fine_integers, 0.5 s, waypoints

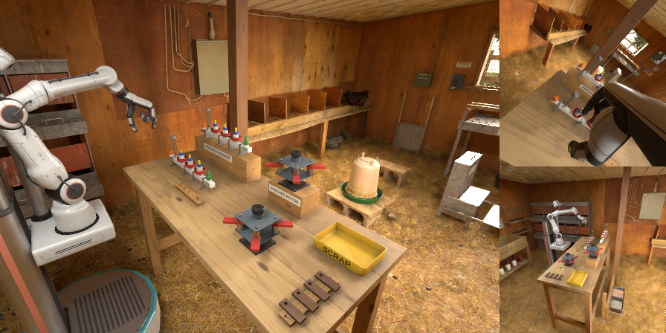R 460 157 1148, 0 0 -100, 100 3 0, 45, tips 22 21 176, 21 112 176, 9 62 106, -14 57 93, -30 55 84. Base. Camera 76 -1236 1522, 56 72 -41, 79 -61 0
46044,15683,114764,21917,22494,7,4501,2197,2076,17560,2124,11212,17594,915,6202,10567,-1373,5721,9347,-3035,5535,8439,0,0,0

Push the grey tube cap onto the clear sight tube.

done
